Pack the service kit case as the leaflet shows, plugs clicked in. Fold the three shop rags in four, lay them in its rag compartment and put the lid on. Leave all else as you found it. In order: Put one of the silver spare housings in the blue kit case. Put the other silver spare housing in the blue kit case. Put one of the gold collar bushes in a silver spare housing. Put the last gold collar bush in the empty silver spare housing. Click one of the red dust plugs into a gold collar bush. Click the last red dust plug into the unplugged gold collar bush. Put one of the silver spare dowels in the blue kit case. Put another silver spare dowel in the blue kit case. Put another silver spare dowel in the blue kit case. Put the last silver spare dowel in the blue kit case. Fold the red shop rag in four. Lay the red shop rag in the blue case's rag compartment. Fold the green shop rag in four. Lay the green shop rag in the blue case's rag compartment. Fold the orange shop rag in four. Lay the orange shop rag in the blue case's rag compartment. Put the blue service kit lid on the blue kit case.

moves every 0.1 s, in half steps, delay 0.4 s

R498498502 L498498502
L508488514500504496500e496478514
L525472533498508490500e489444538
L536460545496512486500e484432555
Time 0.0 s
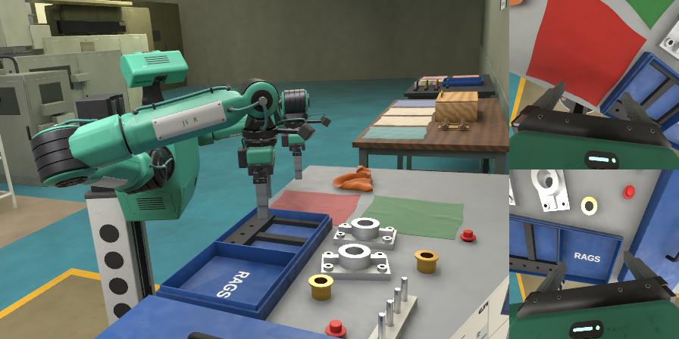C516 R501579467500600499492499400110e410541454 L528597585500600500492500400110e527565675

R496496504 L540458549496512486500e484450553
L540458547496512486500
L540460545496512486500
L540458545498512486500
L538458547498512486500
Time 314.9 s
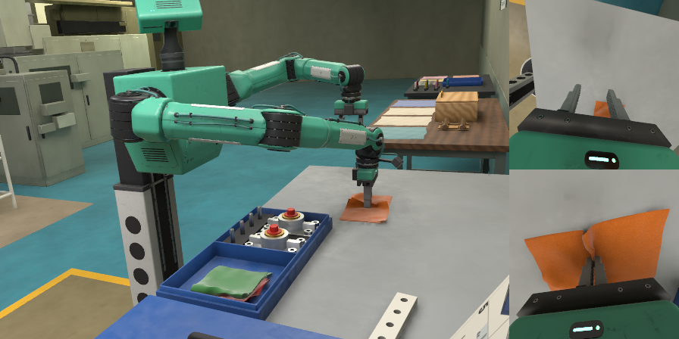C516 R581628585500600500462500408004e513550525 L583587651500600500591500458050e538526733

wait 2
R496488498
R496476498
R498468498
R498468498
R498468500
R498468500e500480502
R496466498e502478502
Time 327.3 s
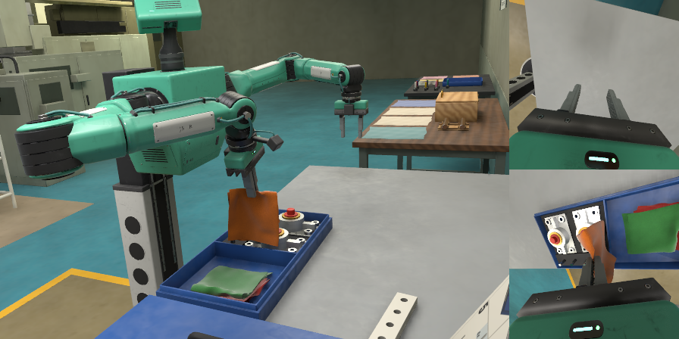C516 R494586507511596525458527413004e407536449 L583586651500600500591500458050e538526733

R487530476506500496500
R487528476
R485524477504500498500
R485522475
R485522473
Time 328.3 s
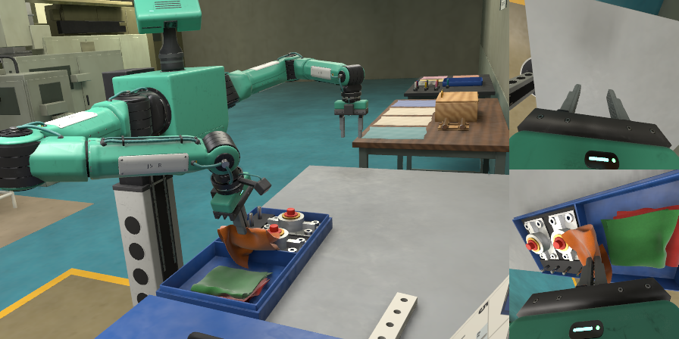C516 R488602493515594532459535416004e390541452 L583586651500600500591500458050e538526733

R485520473
R485520473
R483520473
R483518473
R483518471
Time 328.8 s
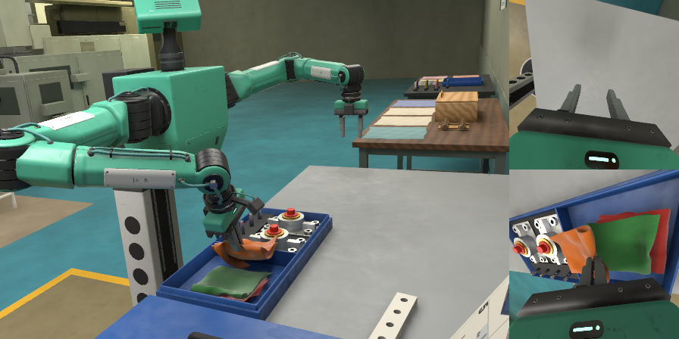C516 R484609485515593534459537416004e385541453 L583586651500600500591500458050e538526733

R485518471
R485518471
R483516471
R485514473
R485510475
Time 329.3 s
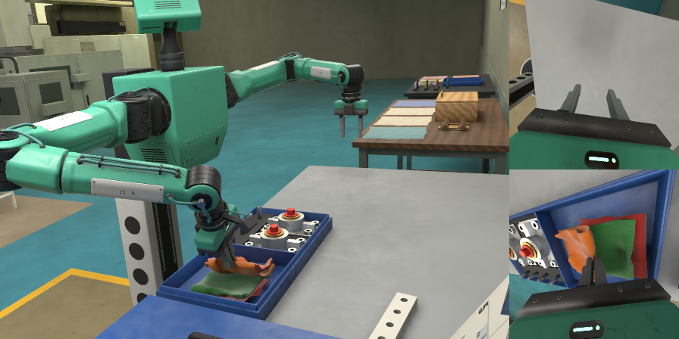C516 R480615477515593534459537417004e381541455 L583586651500600500591500458050e538526733

R485508475
R487506478502500500500
R492504486
hold
hold
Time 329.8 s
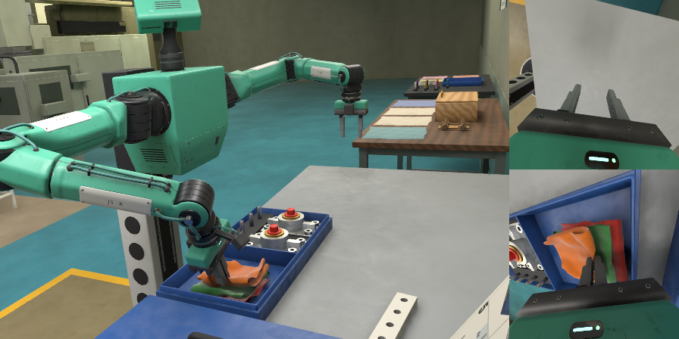C516 R476619469515593534459537417004e379541456 L583586651500600500591500458050e538526733

hold
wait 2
R500498504
hold
R500498502
hold
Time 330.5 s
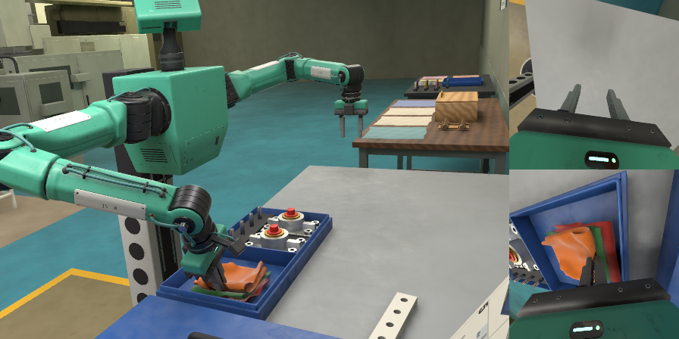C516 R475620466515593534459538417004e378541456 L583586651500600500591500458050e538526732

hold
R498498502500500498515
R498498502500500498508
R498498502500500500500
hold
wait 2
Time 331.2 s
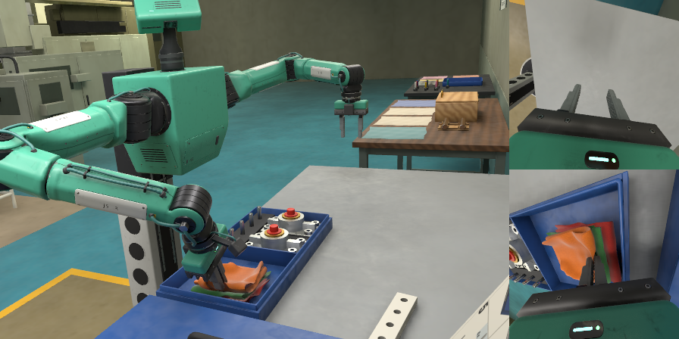C516 R476620467516593534459538417012e378541456 L583586651500600500591500458050e538526732

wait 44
R498498500500500500511
hold
hold
hold
R498496500
R496482496
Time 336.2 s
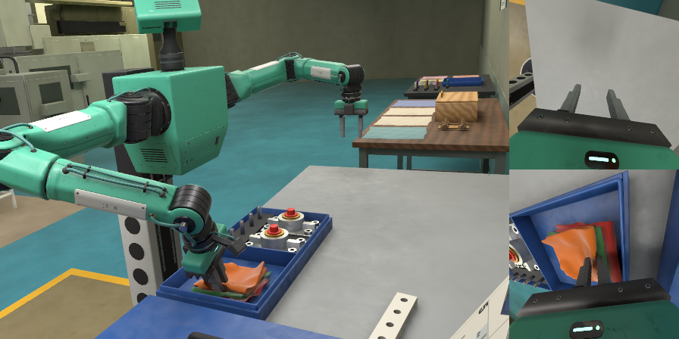C516 R475620467516593534459538417015e378541456 L583586651500600500591500458050e538526732

R494466490
R494460488
R494460486498500500503
R495456480496500502500
R499452476492500504509
R505448470488500506500
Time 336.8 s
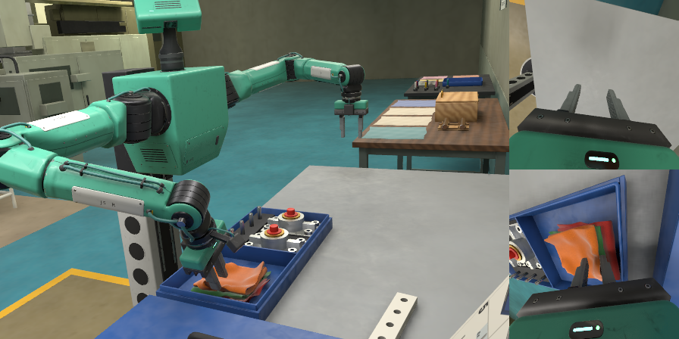C516 R475616465516593534459538417023e377540456 L583586651500600500591500458050e538526732

R507446466486500506506
R509444464484500507500
R509448468484500509500
R505468480
R500488494
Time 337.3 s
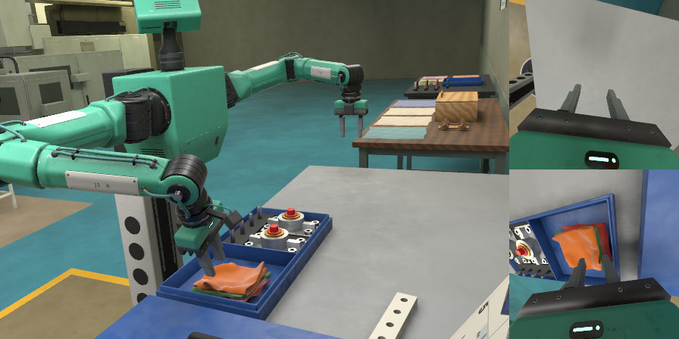C516 R474606460514594530458533415033e376540457 L583586651500600500591500458050e538526732

hold
hold
R501498468494500502504
R504496432490500504500
R505496418490502504500
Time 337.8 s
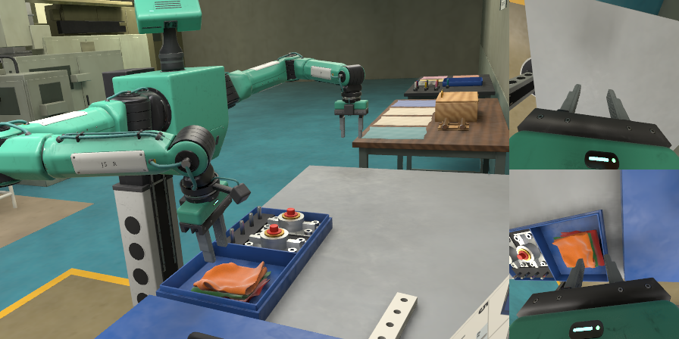C516 R477594452508598519457521412039e380540455 L584587651500600500591500458050e538526732

R503496418490502504500
R503494420490500504500
R503492420488500504500
R503494420488500504500
R503496422488500504504
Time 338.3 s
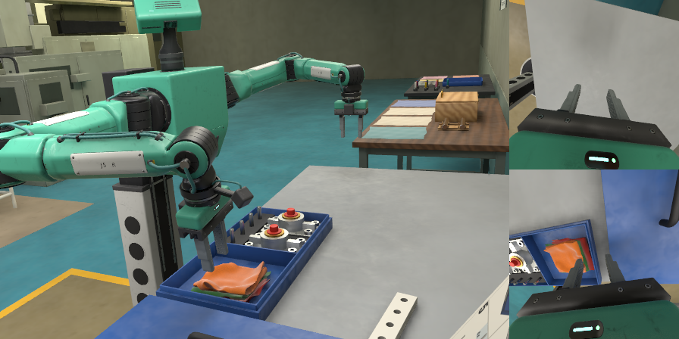C516 R478593439506599514456515412043e383540454 L583586651500600500591500458050e538526733

R503500424488500504500
R506504432490500504500
R504512444
R504520454
R505524458e534500493
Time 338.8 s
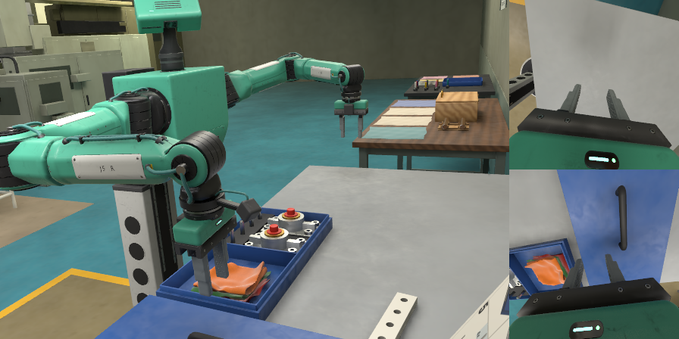C516 R479592417502600505455505411044e392541451 L583586651500600500591500458050e538526733

R503524464
R501514480498500500503
R500504496
R500498502498500498494
hold
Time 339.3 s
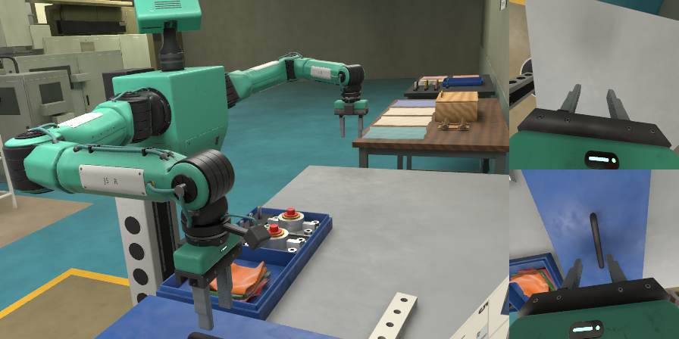C516 R481597401500600501455501411047e401542449 L583586651500600500591500458050e538526733

R498496502500500500500
hold
hold
hold
hold
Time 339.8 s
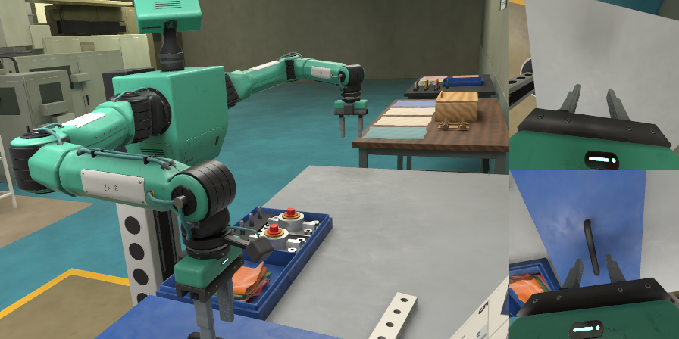C516 R481599398500600500455500410044e403542449 L583586651500600500591500458050e538526733

R502514502500500500503
R506528502500502500496
R508532500
R504530500500500500497
R500528502
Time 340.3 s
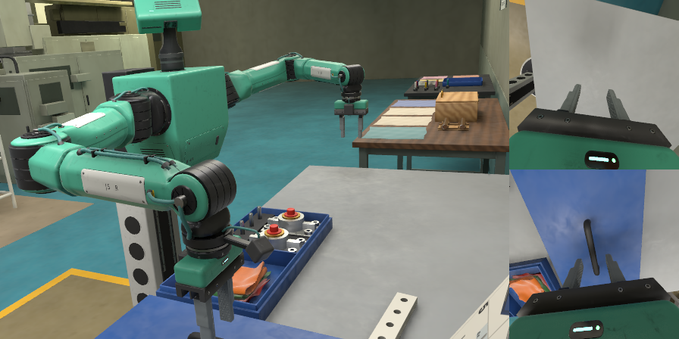C516 R481599398500600500455500410044e403542449 L583586651500600500591500458050e538526733

R498526502
R498526502
R500522502
R500512502
R498502502498500500503
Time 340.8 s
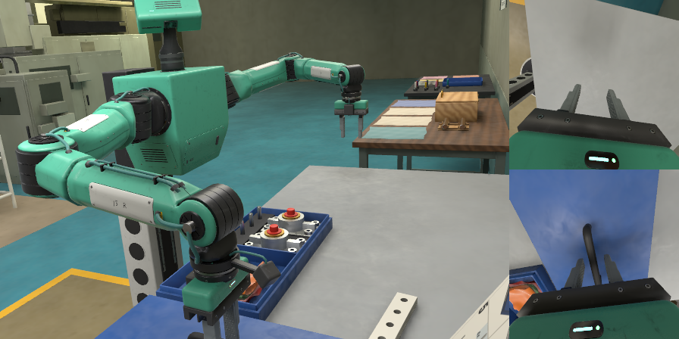C516 R483609398500600501455501411038e405544449 L583586651500600500591500458050e538526733

R498498502
R498496502500500500483
hold
hold
hold
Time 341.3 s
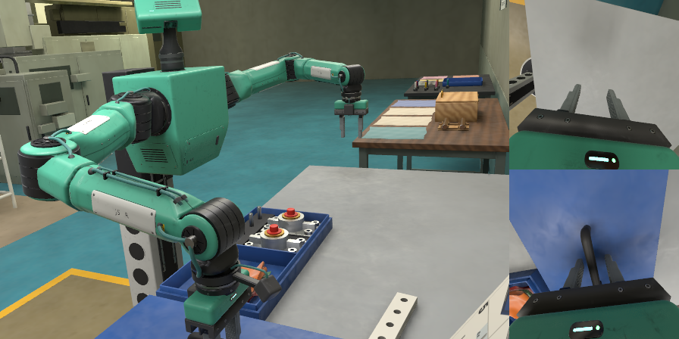C516 R483613398500600500455500411041e406545449 L583586651500600500591500458050e538526733

R498498502500500498488
hold
R498498502
R498498502500502500493
R498498502500502500493
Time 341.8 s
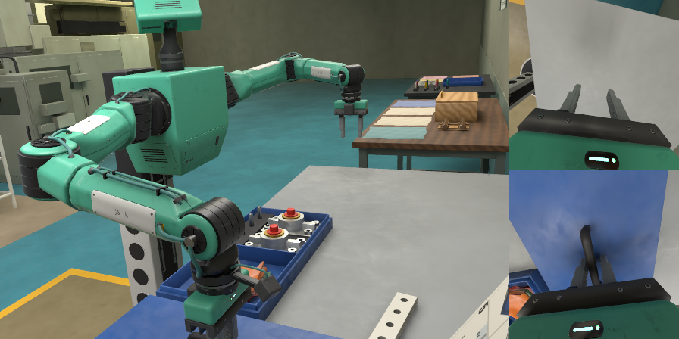C516 R483613398500600500455500411015e406545449 L583586651500600500591500458050e538526733

R498498502500500500493
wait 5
R496488502
R496478504
R496470504
R496468504
R496466504
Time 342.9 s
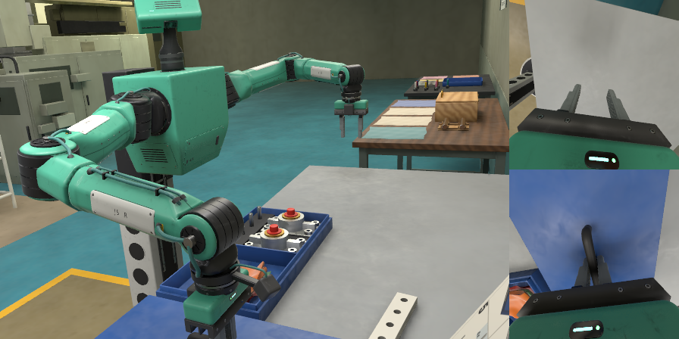C516 R483613398500600501455501411014e406545449 L583586651500600500591500458050e538526733

R496464506
R494460508
R492456508
R490452508
R490452508
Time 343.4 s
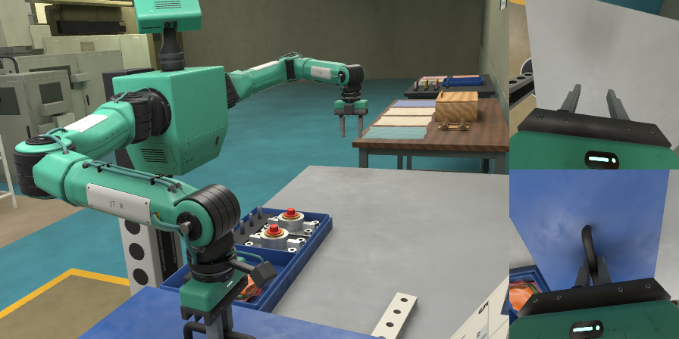C516 R482607398500600501455501411014e404544449 L583586651500600500591500458050e538526733

R490454510
R490454510
R492452508e498486500 Le504500496
R492456508
R494468506
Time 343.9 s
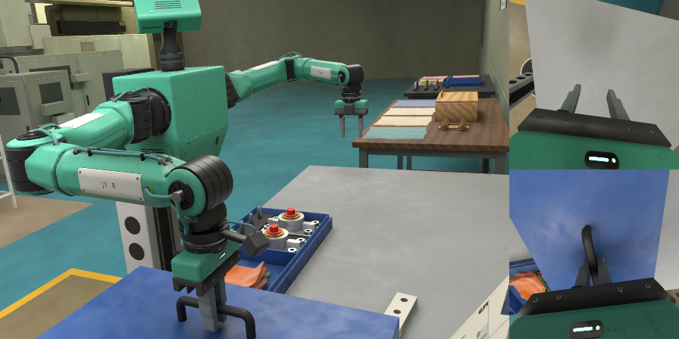C516 R480597399500600501455501411014e401542450 L583586651500600500591500458050e538526733

hold
hold
hold
R499492534500486500500
R500490564500472500500
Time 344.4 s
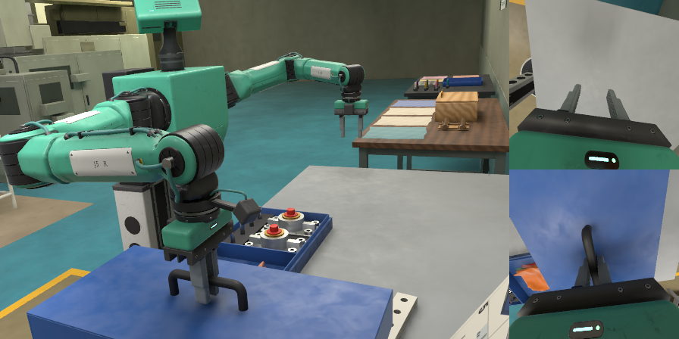C516 R478587401500600500455501411014e399539450 L583586651500600500591500458050e538526733

R499490576500468500500
R501490574500470500500
R503490574500468500500
R501490574500468500500
R501490574500468500500
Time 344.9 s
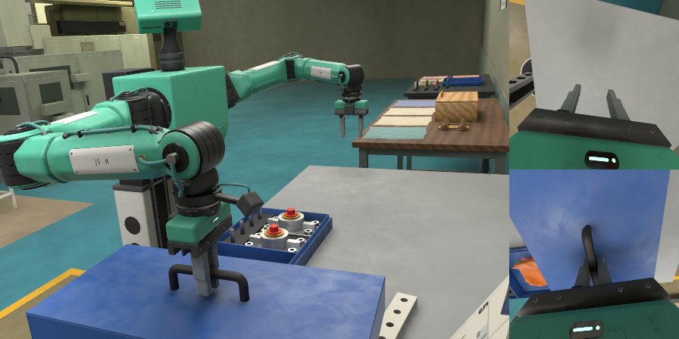C516 R478587407500600500465500406014e395539451 L583586651500600500591500458050e538526733

R501490574502468500500
R503492574502468500500
R505492572500470500500
R507492574500470500500
R509494574500470500500
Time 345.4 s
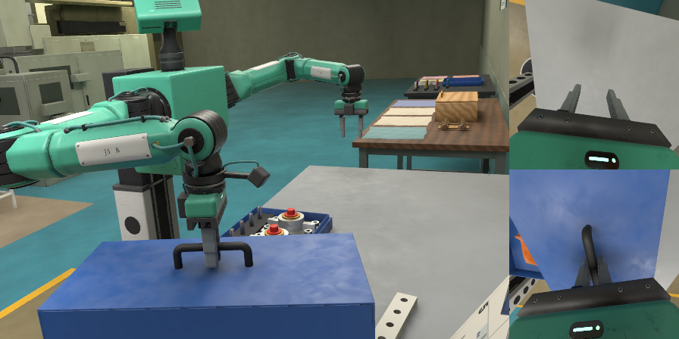C516 R479586427500600500495500400014e389539452 L583586651500600500591500458050e538526733

R509494576502470500500
R511494576502470500500
R513494574500470500500
R515496576500470500500e526494493 Le502500498
R517496573500472500500
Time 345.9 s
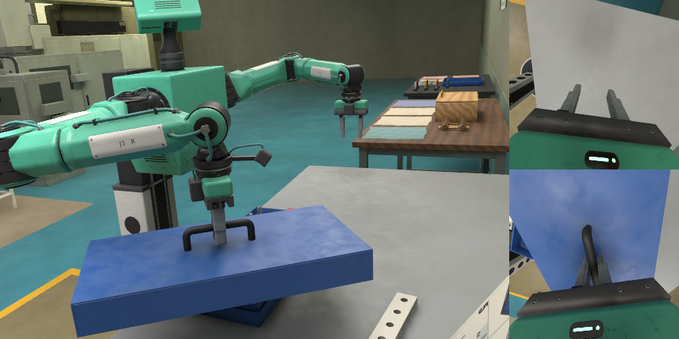C516 R480585447500600500525500403014e387540453 L583586651500600500591500458050e538526733

R519494575500472498500
R517498575502472500500
R517498575502470500500
R517496573500470500500
R517496573500470498500
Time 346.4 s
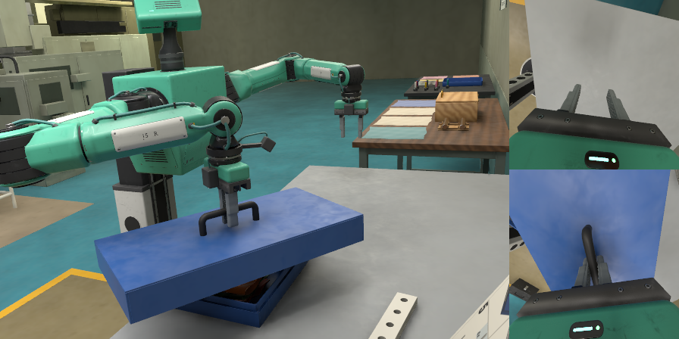C516 R484585467500600500552500415014e393539451 L583586651500600500591500458050e538526733

R517496573500472498500
R517498573500472500500e562496494
R514500568500472500500e560498496
R512504560502476500500e554500498
R508510546502484500500
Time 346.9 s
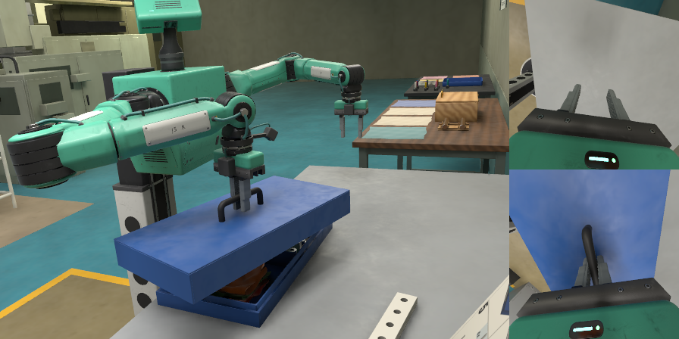C516 R489586488500600500574500433014e404540449 L583586651500600500591500458050e538526733

R505514530500492500500
R503518522500494500500
R503518520500494500500
R500508512
hold
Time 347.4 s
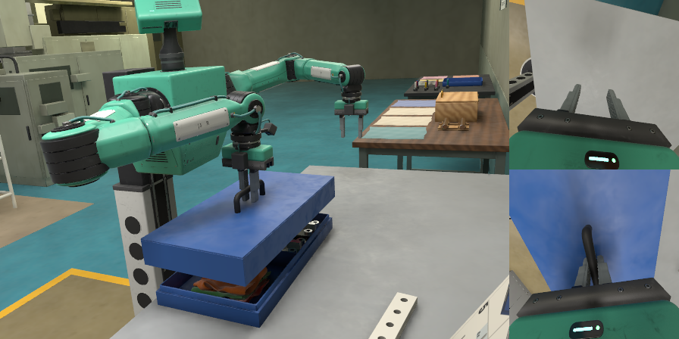C516 R493588505500600501588500452014e419540448 L584587651500600500591500458050e538526733

hold
R498496500
hold
hold
R498496500
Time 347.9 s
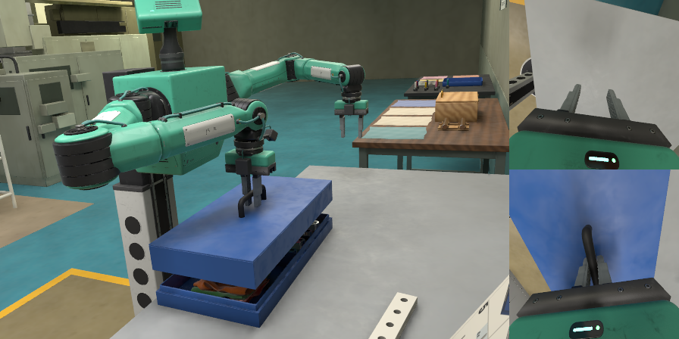C516 R494592509500600500590501456014e423541449 L584587651500600500591500458050e538526733

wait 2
R496508502500498500500
R494518504
R496520504
R498520502
R498520502
R496518500
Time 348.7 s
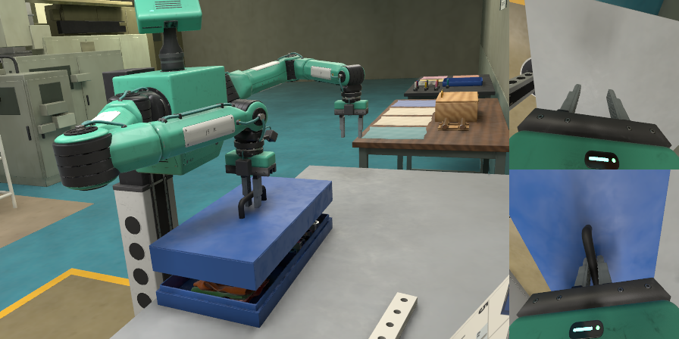C516 R494592508500600500590500456014e423542449 L583586651500600500591500458050e538526733

R498508500
hold
hold
hold
hold
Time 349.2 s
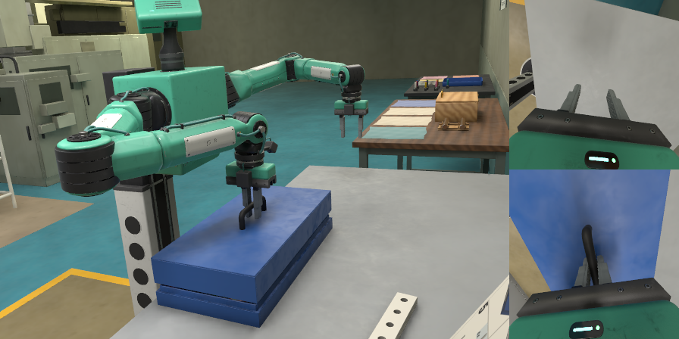C516 R493600509500600501590501456014e422545449 L584587651500600500591500458050e538526733

hold
R496494502
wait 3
R498498500
hold
R498500502
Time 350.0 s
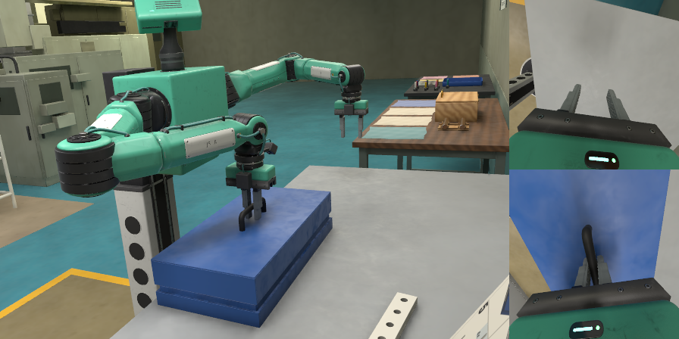C516 R493600509500600501590501456014e422545449 L583586651500600500591500458050e538526733

R500500502
R500502502
R498502500
R496502500
R498502500
R498504500
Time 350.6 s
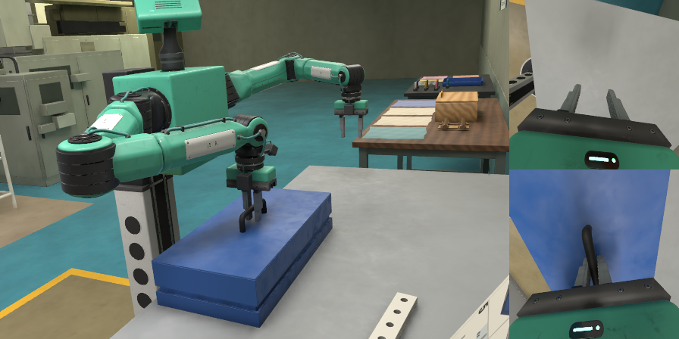C516 R494601509500600501590501456014e423545449 L583586651500600500591500458050e538526733

R498504500
R498504502
R498502502
hold
hold
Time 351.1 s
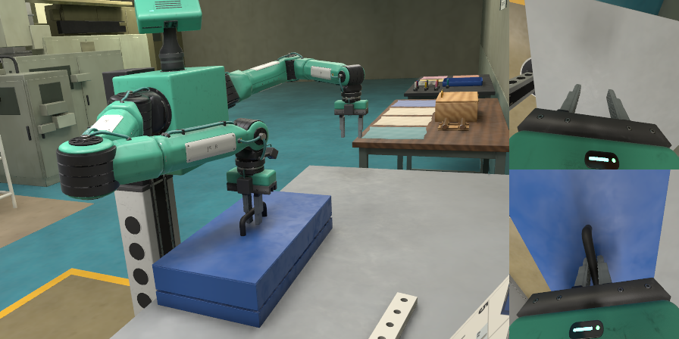C516 R494604509500600501590501456014e423546449 L583586651500600500591500458050e538526733

R496500500
R496504500
R498508500
R498510500
R498514500
R498516500
R496518500500498500500
